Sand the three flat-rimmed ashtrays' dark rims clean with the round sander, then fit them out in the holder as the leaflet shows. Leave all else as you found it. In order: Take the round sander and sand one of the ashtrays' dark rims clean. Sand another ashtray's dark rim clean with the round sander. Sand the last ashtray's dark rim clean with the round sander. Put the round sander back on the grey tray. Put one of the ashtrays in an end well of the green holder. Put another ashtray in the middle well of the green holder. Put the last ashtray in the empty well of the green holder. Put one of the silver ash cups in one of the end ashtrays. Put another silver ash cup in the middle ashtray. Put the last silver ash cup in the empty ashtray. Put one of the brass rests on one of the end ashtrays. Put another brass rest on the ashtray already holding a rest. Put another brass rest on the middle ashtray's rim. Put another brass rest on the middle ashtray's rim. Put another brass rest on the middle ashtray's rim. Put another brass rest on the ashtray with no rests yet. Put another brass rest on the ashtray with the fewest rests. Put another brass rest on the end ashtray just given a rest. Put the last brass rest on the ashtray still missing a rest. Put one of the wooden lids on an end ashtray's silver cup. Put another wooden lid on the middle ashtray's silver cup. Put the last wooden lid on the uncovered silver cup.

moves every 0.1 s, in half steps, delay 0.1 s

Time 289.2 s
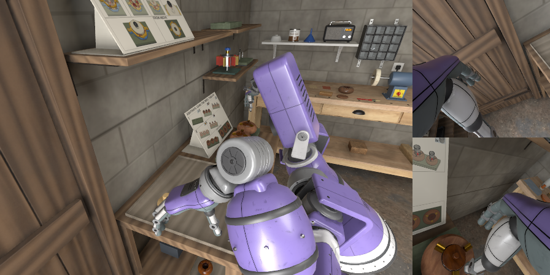C529 R570635590500600500489499599071t515504625i523589626m506589626r490540566e622617516 L487599330500600500597500476096t515512623i521394624m504394625r487393622e533607281

hold
hold
hold
hold
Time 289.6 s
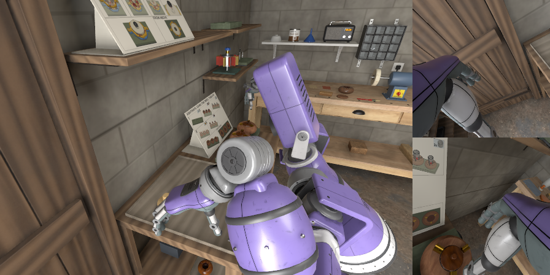C529 R570632590500600500489500599075t515502625i523591626m506591626r490540566e620617517 L487598330500600500597500476096t515512623i521394624m504394625r487393622e533607281

hold
hold
hold
hold
